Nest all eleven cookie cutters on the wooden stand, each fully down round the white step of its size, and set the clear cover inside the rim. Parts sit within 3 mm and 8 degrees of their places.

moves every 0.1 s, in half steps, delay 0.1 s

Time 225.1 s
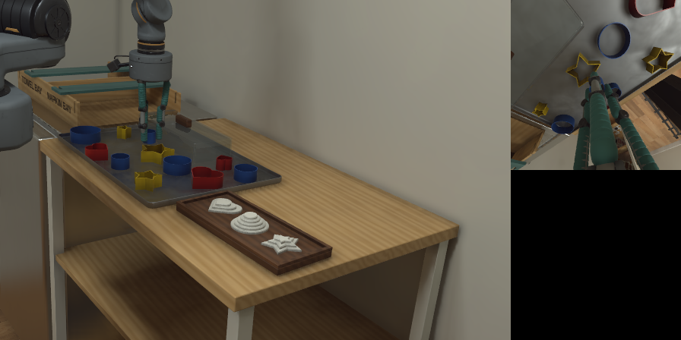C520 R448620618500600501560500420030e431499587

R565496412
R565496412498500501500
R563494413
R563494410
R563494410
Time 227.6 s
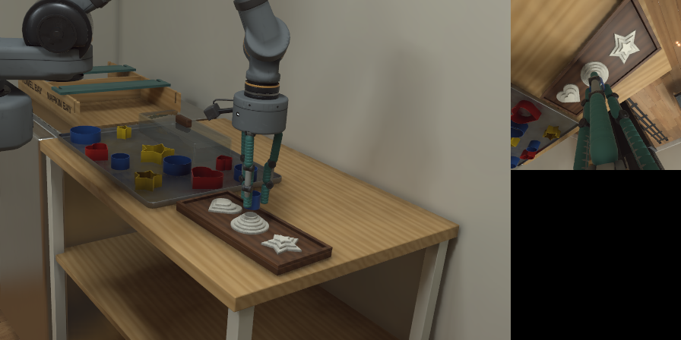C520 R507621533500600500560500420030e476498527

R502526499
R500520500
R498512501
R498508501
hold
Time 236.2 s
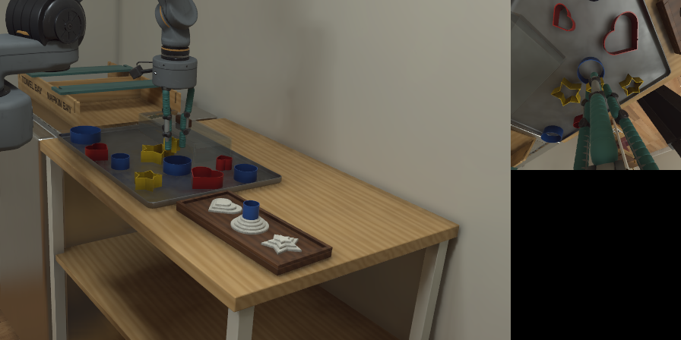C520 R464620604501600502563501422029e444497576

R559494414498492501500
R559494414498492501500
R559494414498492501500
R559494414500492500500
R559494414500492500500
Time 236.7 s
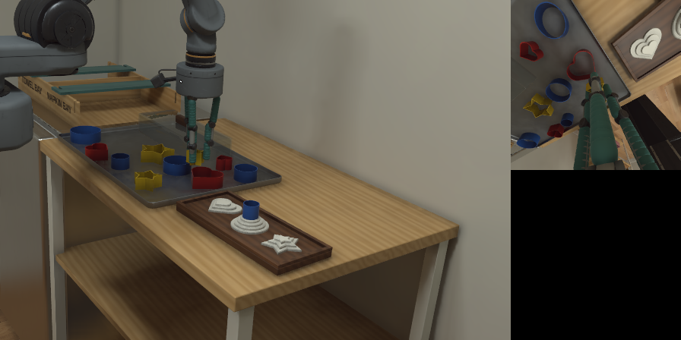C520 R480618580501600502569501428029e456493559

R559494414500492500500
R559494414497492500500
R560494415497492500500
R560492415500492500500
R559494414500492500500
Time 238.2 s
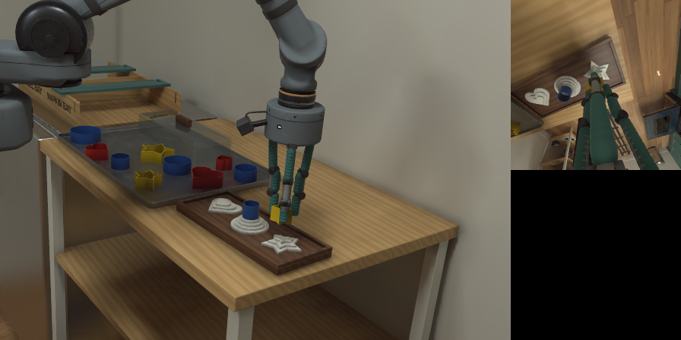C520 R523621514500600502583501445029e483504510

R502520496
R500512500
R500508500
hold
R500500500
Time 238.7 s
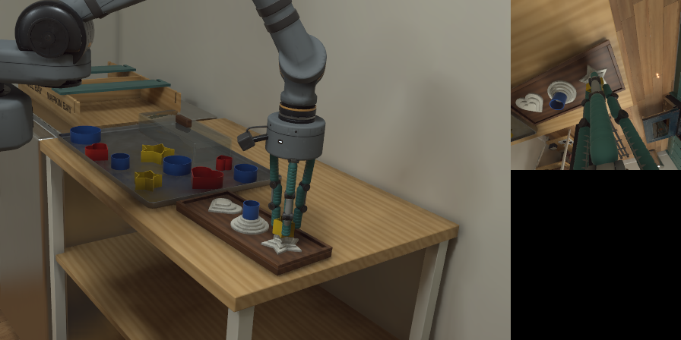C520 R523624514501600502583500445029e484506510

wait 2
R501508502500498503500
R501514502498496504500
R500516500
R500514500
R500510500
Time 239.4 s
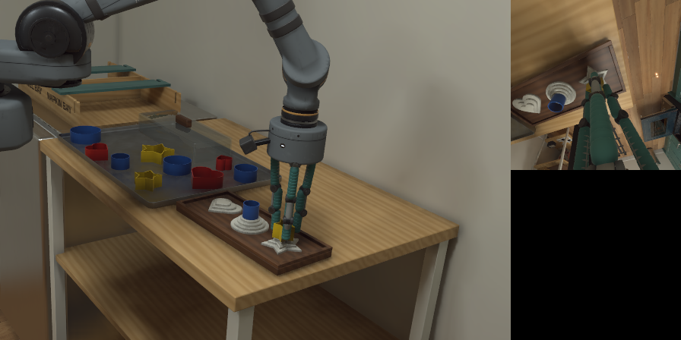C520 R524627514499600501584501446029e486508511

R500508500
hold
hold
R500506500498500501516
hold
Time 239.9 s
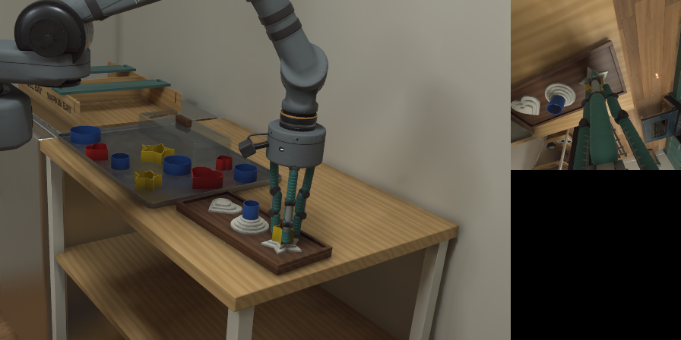C520 R523628514500600501584501446029e486509511

hold
hold
hold
hold
R500488500
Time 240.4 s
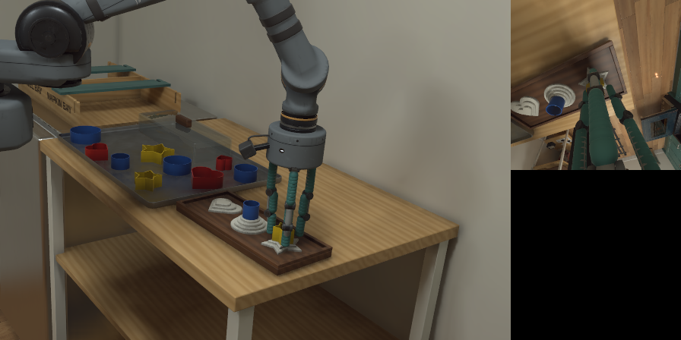C520 R523628514499600500584501446045e486509511

R500470500
R495454513501504502500
R488448535500512500500
R482458557500522500500
R477478571498532501500
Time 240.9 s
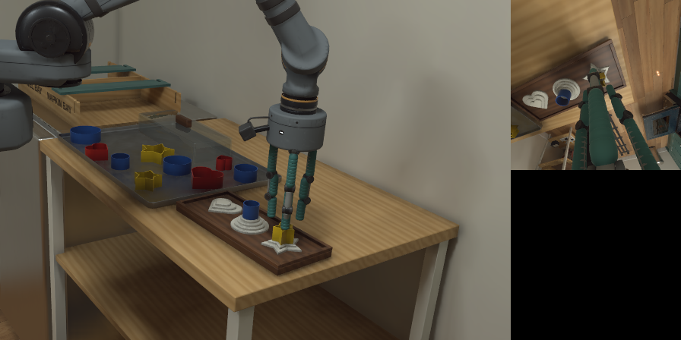C520 R522618519500600501581501441045e481501515

R476494576498536501500
R476502579498536501500
R476502579500536500500
R474502580500536500500
R476502579500536500500
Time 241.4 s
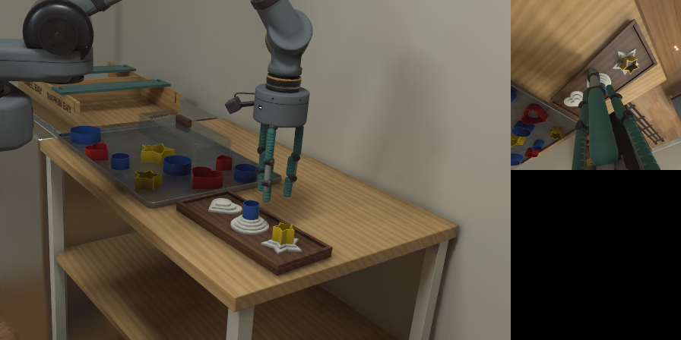C520 R516617540500600500557500418045e477500531

R476502579500536500500
R476502579500536500500
R476502579500534500500
R474504580500534500500
R474504580502536499500
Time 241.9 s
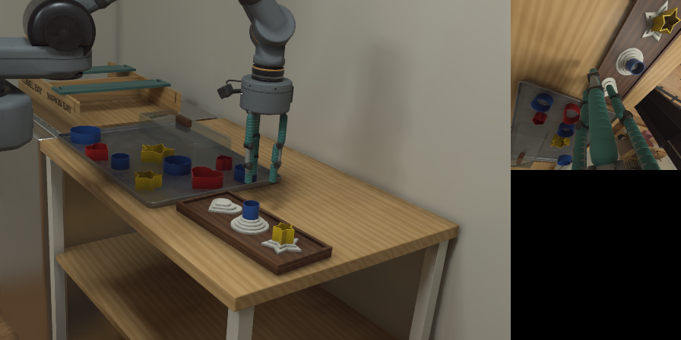C520 R509618562499600500526500403045e472502547

R476502579502536499500
R476502576500536500500
R476502579500536500500
R476502579500536500500
R476502579502536499500
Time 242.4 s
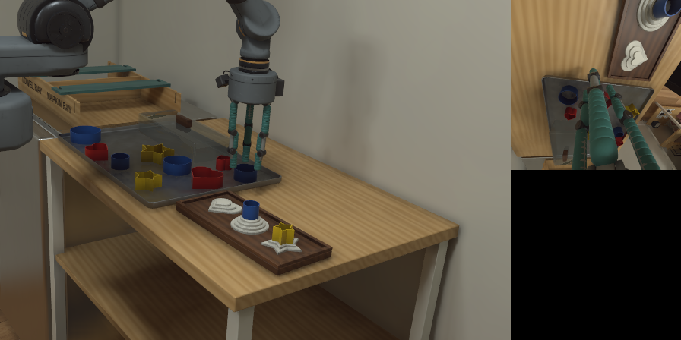C520 R503618584500600500492500400045e466505562

R476502579502536499500
R476502579500536500500
R476504579500536500500
R476506579502534499500
R476506579502534499500
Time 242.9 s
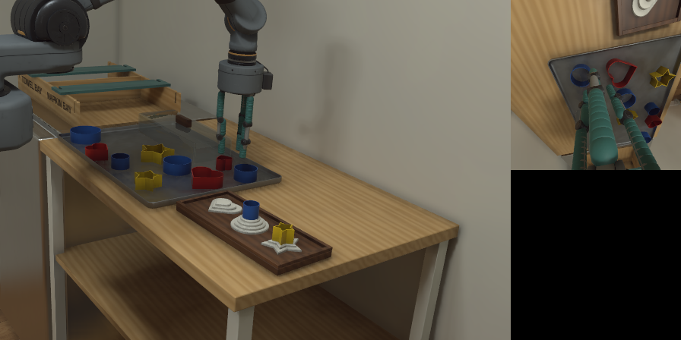C520 R496619606499600500458499409045e460512575

R478510572502532499500
R482518560499526498500
R488520541500518500500
R493518525502508499500
R500514510
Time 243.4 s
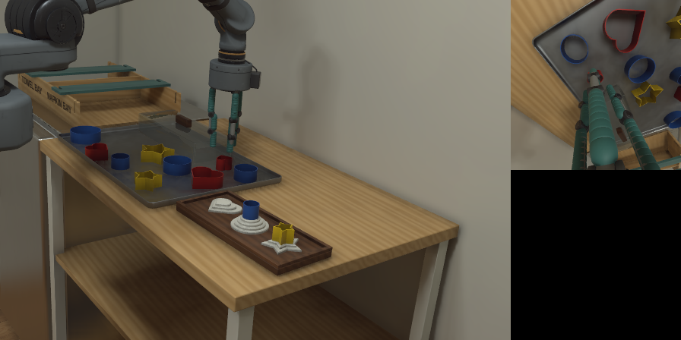C520 R492623622499600499438499422045e456521585

R500510503502500499500
R501506502
hold
hold
hold
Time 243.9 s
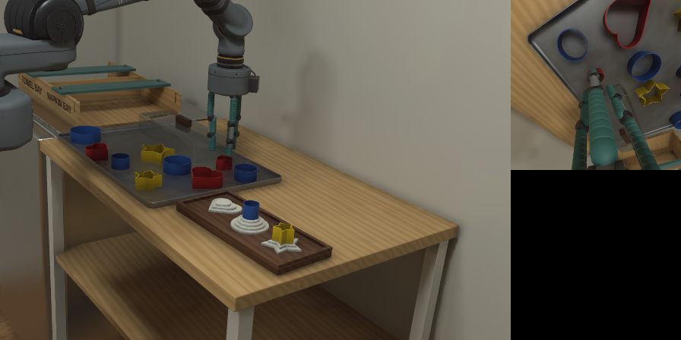C520 R492625623500600500438500422045e456522585

R500516497
R501532494
R502536496
R502530499
R500522500
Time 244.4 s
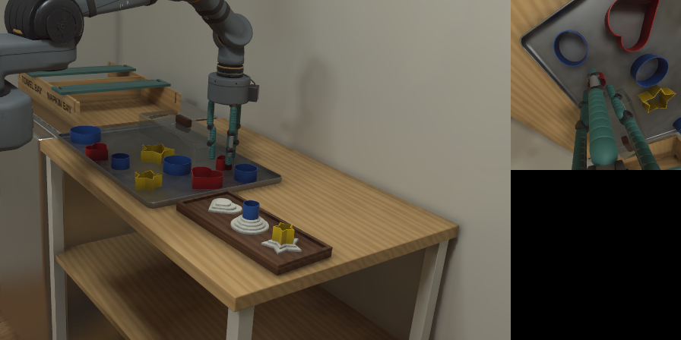C520 R492632622500600500438500422045e457526586

R500512500
R500506500
R500502500
hold
hold
R500500500500500500479
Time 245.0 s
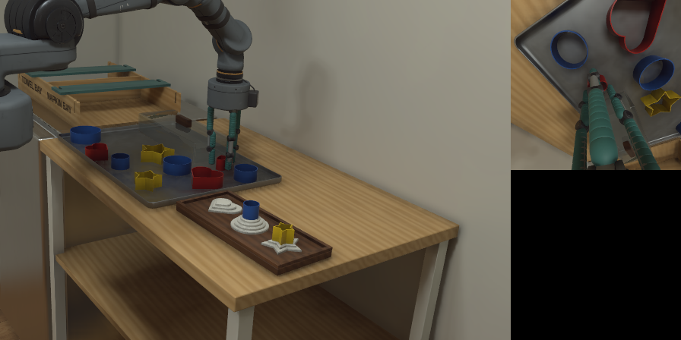C520 R492634622500600500438500422045e458527586

hold
hold
hold
hold
hold
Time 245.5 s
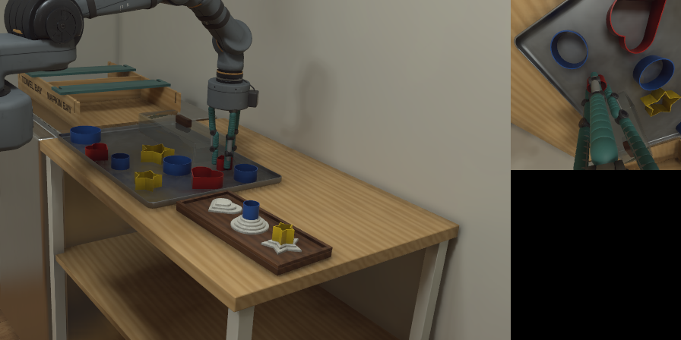C520 R492634622500600500438500422029e458527586

R500500500500500500492
hold
R499488498
R499468496
R501458484500490500500
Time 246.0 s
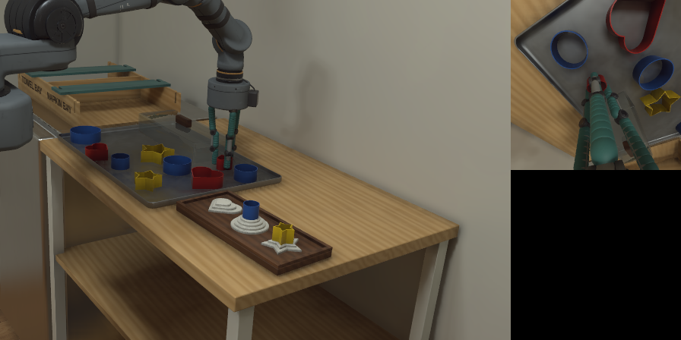C520 R492632622500600500438500422029e457524585

R501462467498476501500
R502474454500466503500
R501484450500462503500
R501490453498462501500
R501492453498462501500
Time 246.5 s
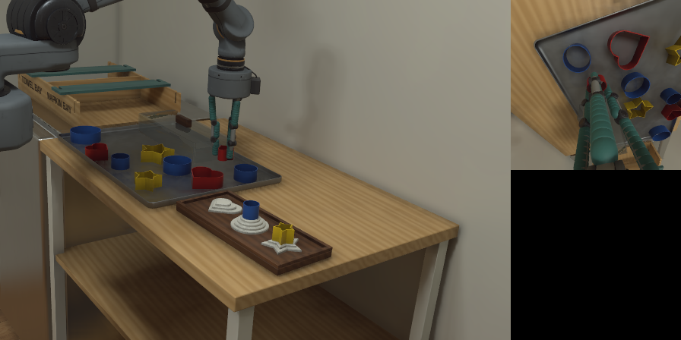C520 R492624611500600501461501408029e458513578

R501494453500462500500
R502496452500462500500
R502496452498462501500
R502496452498462501500
R502496452498464501500
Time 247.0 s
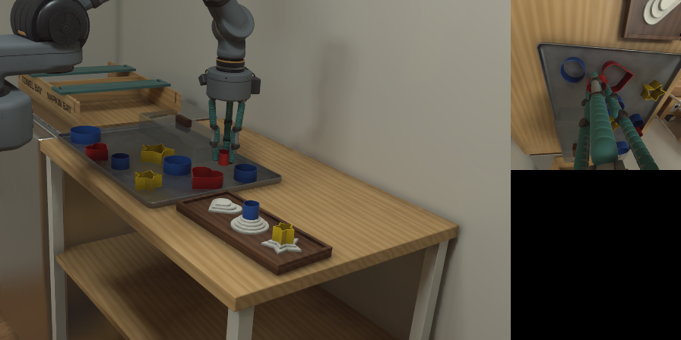C520 R492623598500600500496500400029e461506570

R501496453498464501500
R502496452500462503500
R502496452501462502500
R502496452500462500500
R501496453498462501500
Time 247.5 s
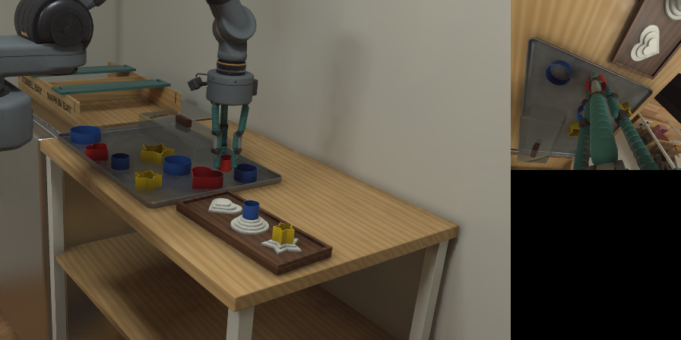C520 R493622585500600500532500405029e463501562

R501496453498464501500
R501496453498464501500
R502496452500462500500
R502496452501462502500
R502496452501462502500
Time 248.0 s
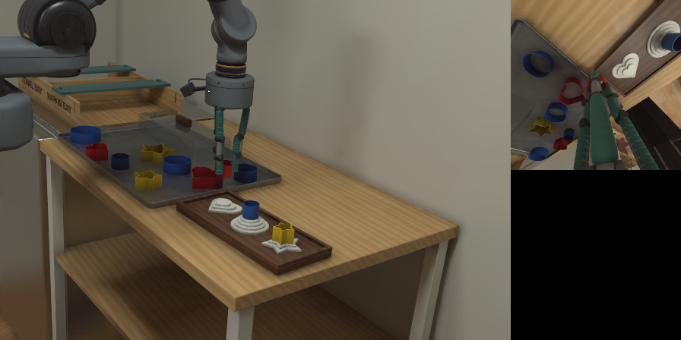C520 R493621572500600500563500422029e465498553

R502498452498462501500
R501500453498462501500
R501500453500462500500
R502504454500466500500
R501508457498470501500
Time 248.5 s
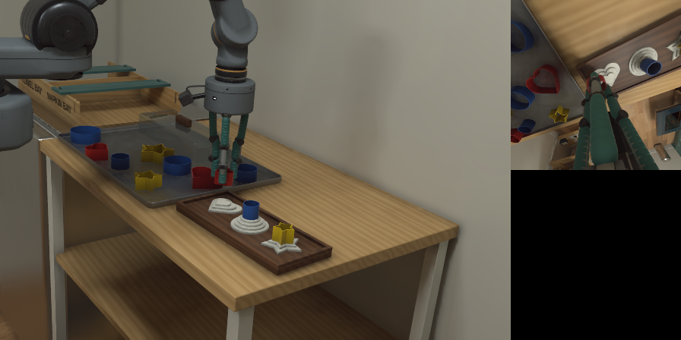C520 R493620559500600500587500450029e467495544

R501514467498478501500
R502516479500486500500
R502514489
R501510494500498500500
R499506498
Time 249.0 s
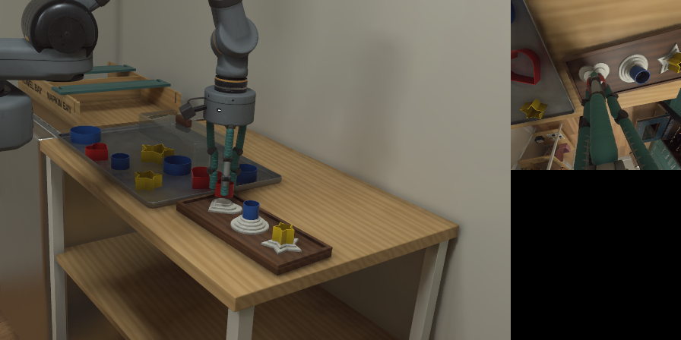C520 R493624552500600500593500463029e470497541

hold
hold
hold
R500510500
R500520500
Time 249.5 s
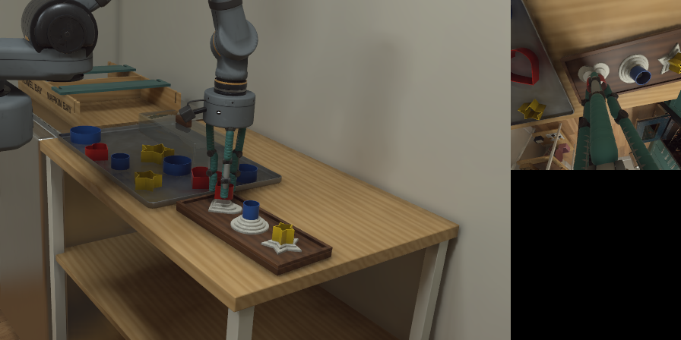C520 R493625552500600500593500464029e471498541

R500520500
R500514500
R500508500
R500506500
hold
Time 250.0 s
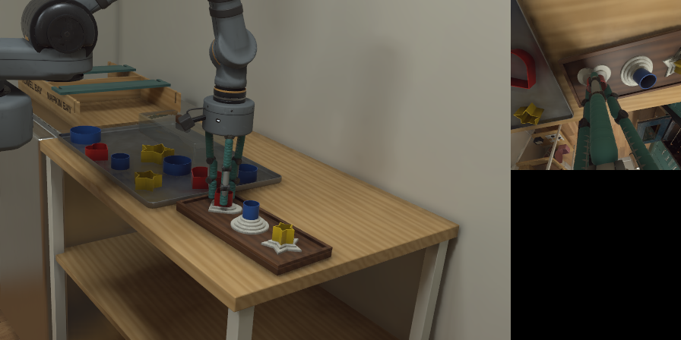C520 R493628552500600500593500464029e472500542

hold
R500506500498500501530
hold
hold
hold
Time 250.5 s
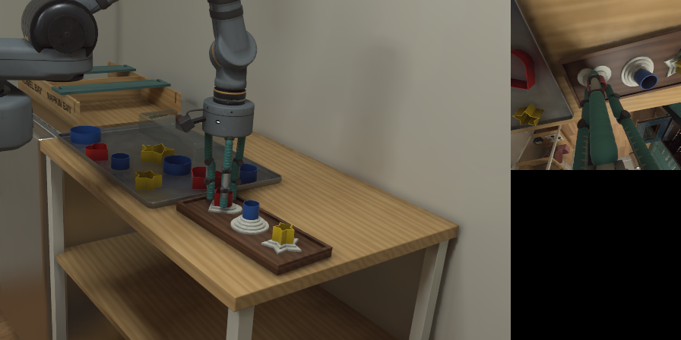C520 R493629552500600499593500464045e472501543

hold
hold
hold
hold
R500488500
R500468500
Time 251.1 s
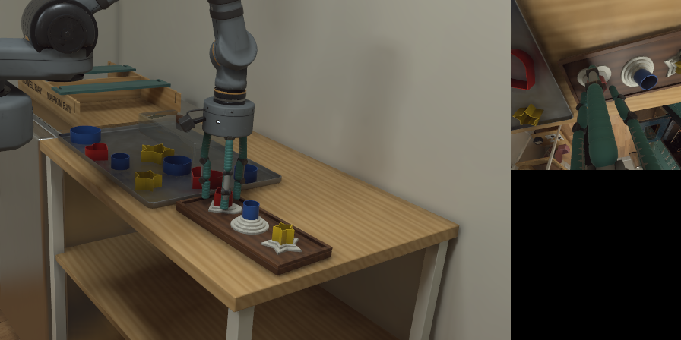C520 R493629552500600499593500463059e472500542

R488452511
R468446528
R446458549
R430480563500502500500
R423496570
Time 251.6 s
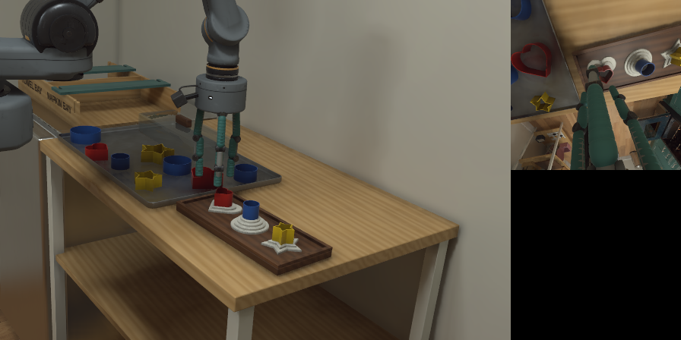C520 R485617560500600500593500463059e460491547

R421502572
R421504572
R421504572500502500500
R421504572
R421504572
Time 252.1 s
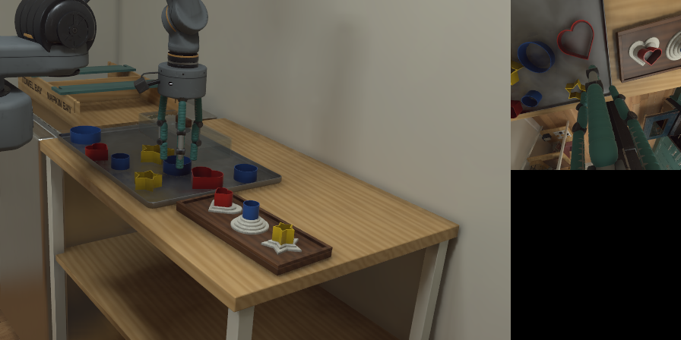C520 R464618580500600499592499462059e446490564

R421504572501500502500
R421504572501502502500
R423506570
R421508572
R428512564
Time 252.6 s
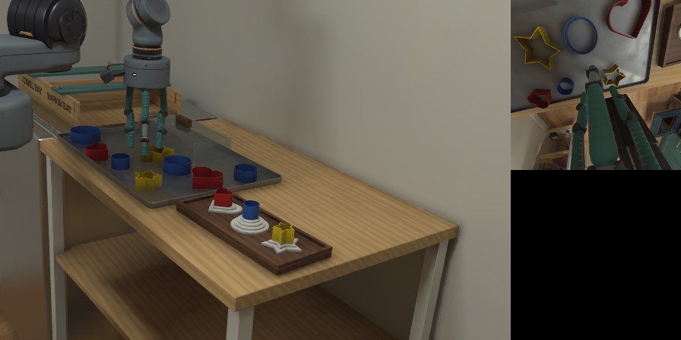C520 R442619600500600499592500461059e430492579

R441518555
R458520538503502500500
R480520520
R491516509
R497510502
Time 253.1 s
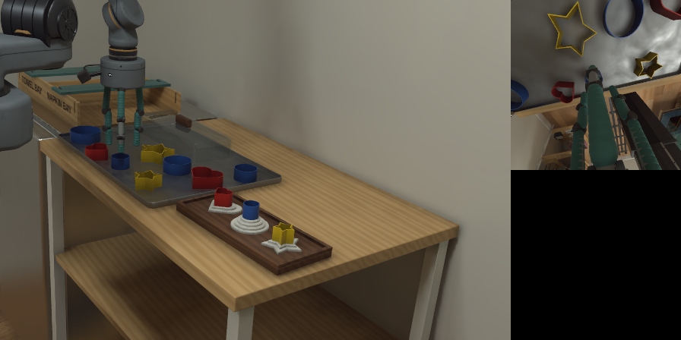C520 R431624611500600500592500460059e423497588

R500504500
hold
hold
hold
hold
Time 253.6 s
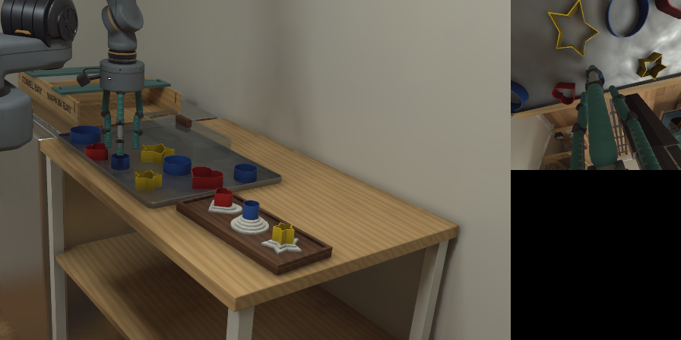C520 R430625611500600500592500460059e423497588

R497516500
R497532500
R497536500
R500530500
R500520500
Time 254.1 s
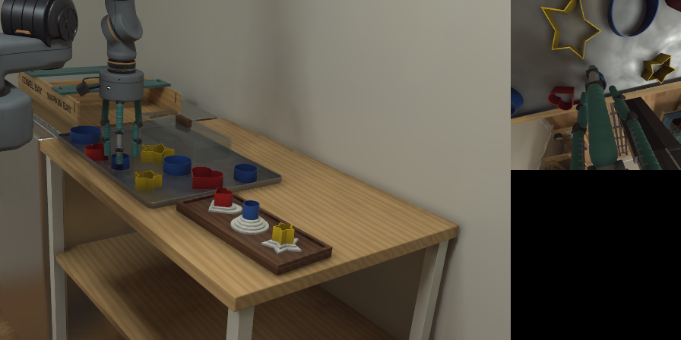C520 R430632611500600500592500460059e424502592

R500510500
R500504500
hold
hold
R500500500500500500479
hold
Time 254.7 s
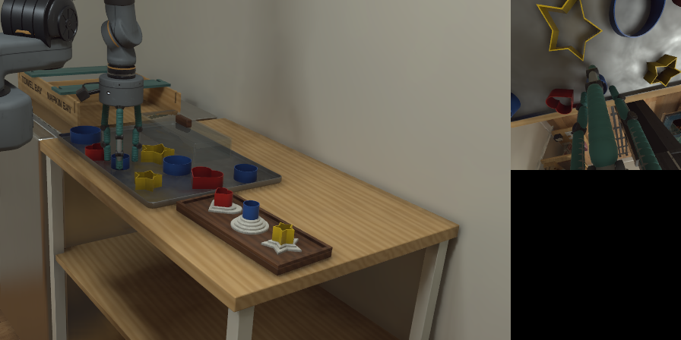C520 R430633611500600500592500460058e424503593

hold
hold
hold
hold
hold
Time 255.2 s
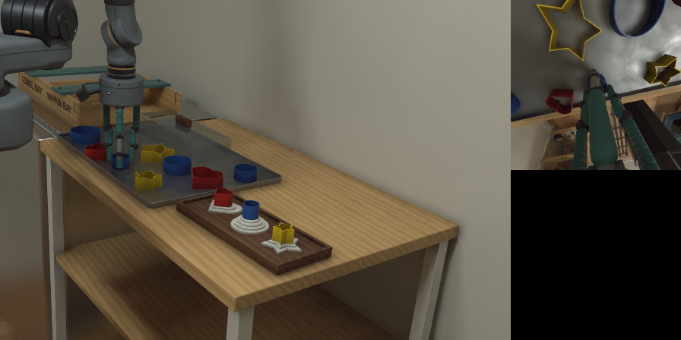C520 R430633611500600500592500460042e424503593

R500500500500500500493
R502496499500500500504
R503480498
R507462493
R528456470
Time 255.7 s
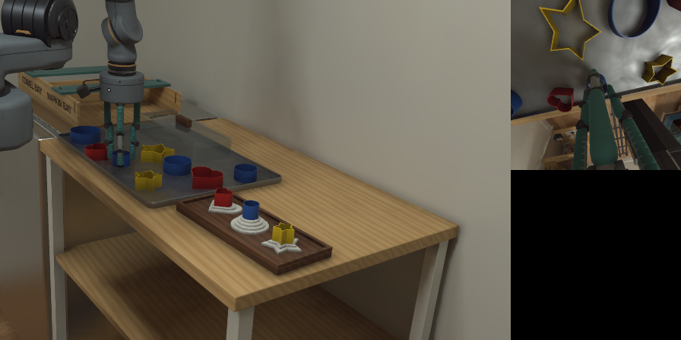C520 R431629611500600501592500460042e424500590

R551460448
R568472437
R573482430
R573486427
R573488427
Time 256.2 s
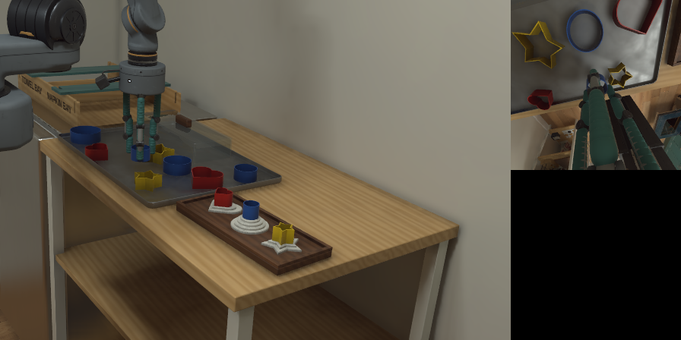C520 R448621593500600501592501460042e437492575

R575488426
R575488426
R576488428
R573488427
R573488427
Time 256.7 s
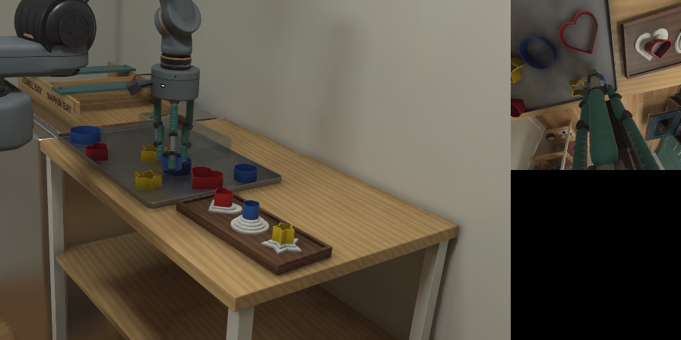C520 R468618573500600501592501460042e452490557

R576488428
R575488429
R575488429
R573488427
R575488426
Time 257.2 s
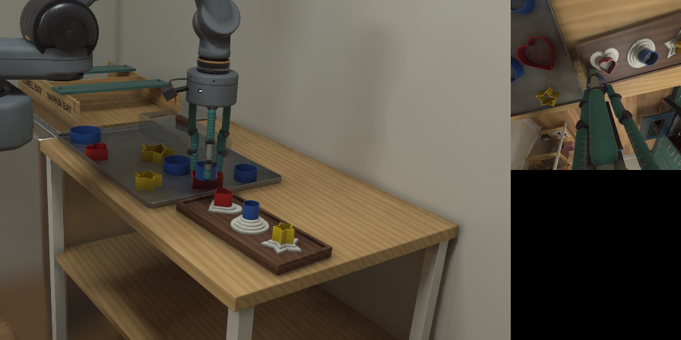C520 R488615553500600500592500460042e462489539

R576490428
R573494430
R563502440
R549510452
R531514471
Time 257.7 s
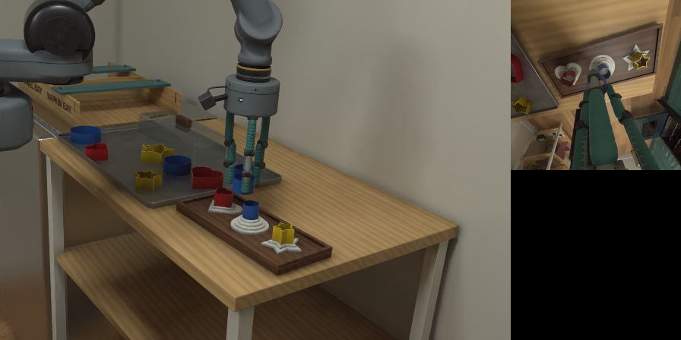C520 R506614535499600500592501460042e472493525

R515514487
R505512496
R502508499
R500504500
hold
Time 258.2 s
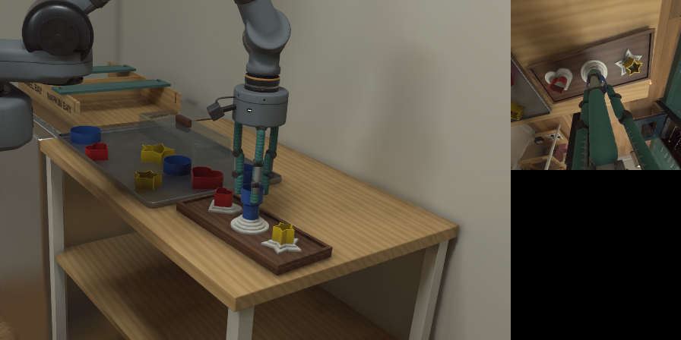C520 R508617533500600500592500460042e474495524

hold
R498516501
R500532500500500503500
R503536500
R501532502
R498524501
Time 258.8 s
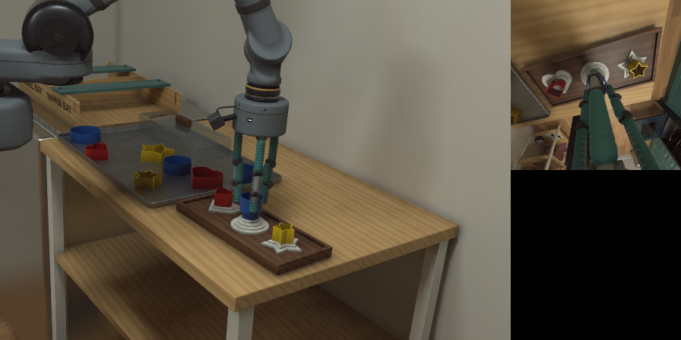C520 R508623533499600500592501460042e478500525

R500516500
R500510500
R502506499
R500504500
hold
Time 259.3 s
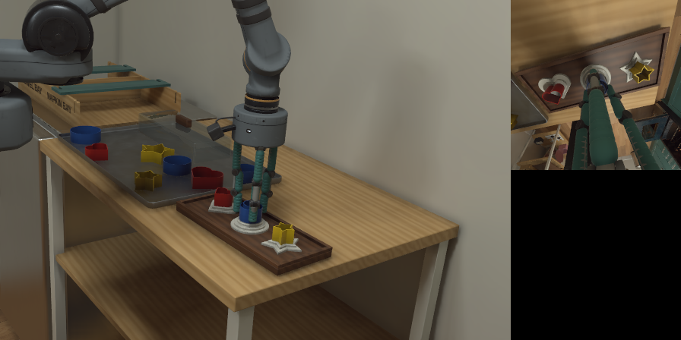C520 R508627533499600500592501460042e479502526

hold
R500504500498500501513
hold
hold
hold
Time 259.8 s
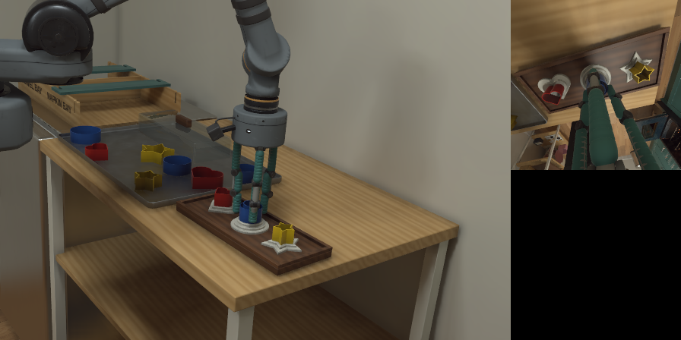C520 R508627533499600499592500460052e479502526

hold
hold
R500488500
R500468500
R489450508
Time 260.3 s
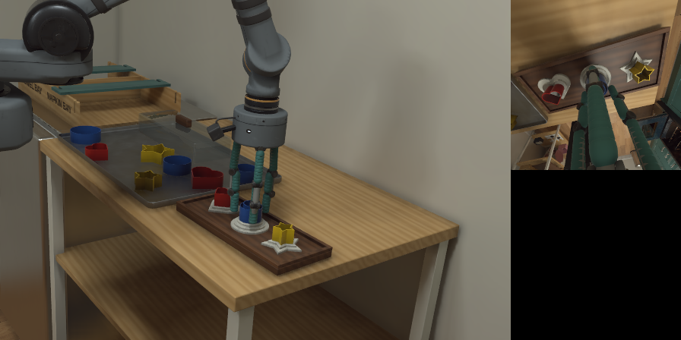C520 R508625533499600499592501460055e478500526

R470442524
R451454545500500500500
R435478564
R425496574500502500500
R422502573
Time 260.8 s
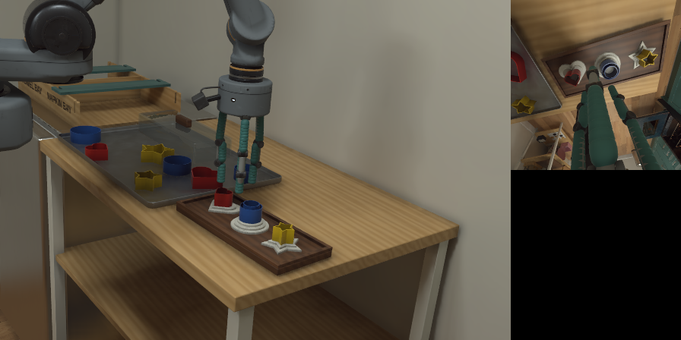C520 R496615544500600499591500459055e466490534

R424504572
R424504572501502502500
R424506572
R422504573501502502500
R422504573
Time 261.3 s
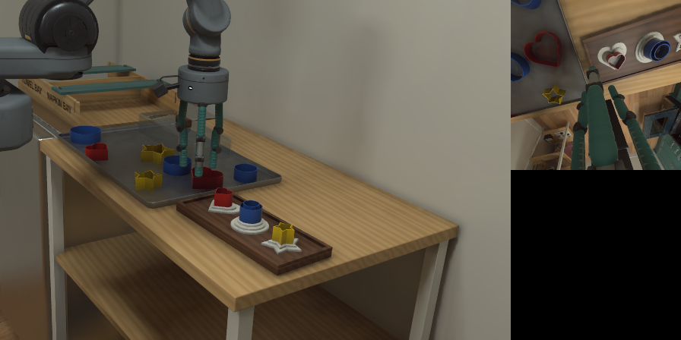C520 R475616565500600500591500458055e454488551

R424504572500502500500
R424504572
R422504573500502500500
R422504573
R424504572501502502500
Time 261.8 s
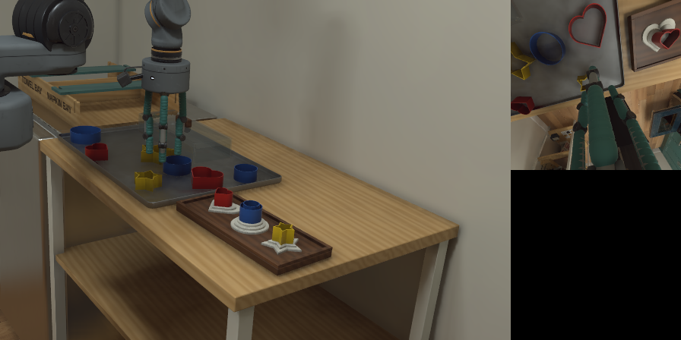C520 R454617585500600499590499456055e439489568

R424504572501502502500
R424504572
R422504573500502500500
R422504573
R424506572
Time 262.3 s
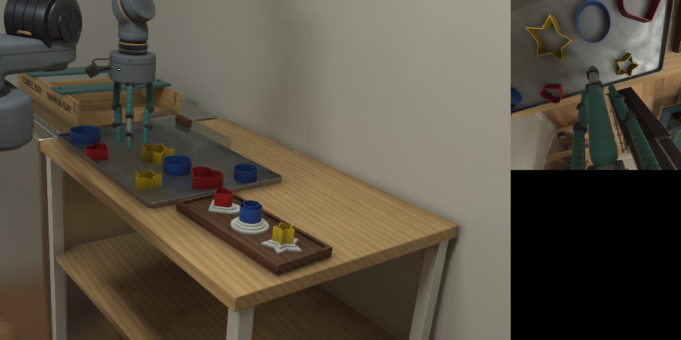C520 R434618605500600499589499454055e423492583

R425508574503500500500
R432512566503502500500
R442518554
R461522538
R478520521
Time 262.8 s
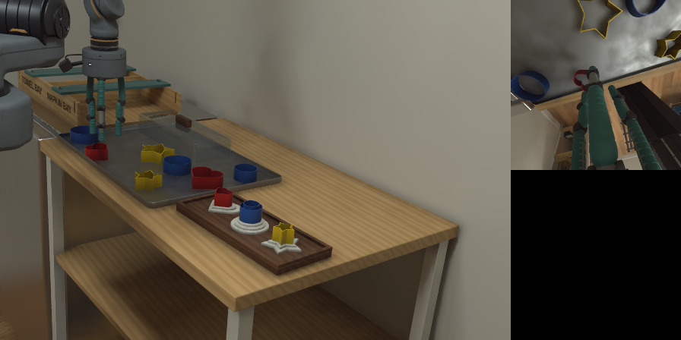C520 R416621623500600499588500453055e410498594

R491514509
R500510503
R500506500
hold
hold
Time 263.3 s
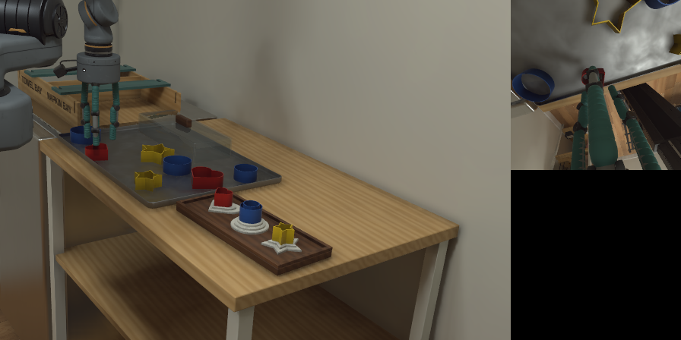C520 R414625625500600500588500453055e410500595

hold
R500518500500502500500
R498534501
R498538501
R500530503
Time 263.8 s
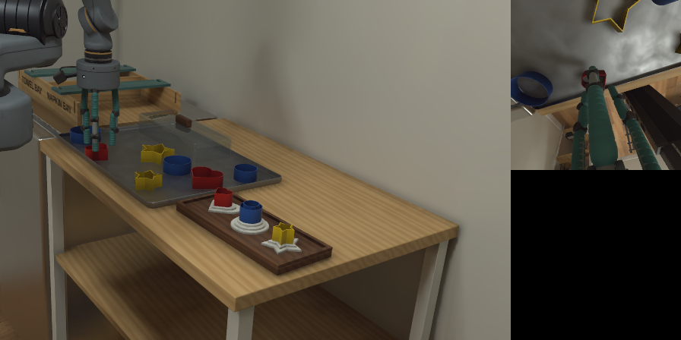C520 R414630625500600500588500452055e410504599

R500520500
R500512500
R500506500
hold
hold
